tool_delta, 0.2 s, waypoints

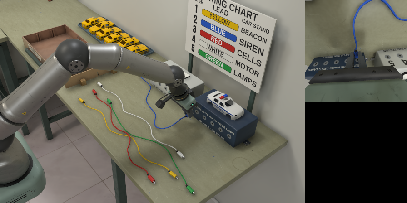R 139 860 1010, 31 93 21, -56 0 83, 12. Camera 919, 0 62 78, 100 0 0

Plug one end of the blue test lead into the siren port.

R499500509498500496488
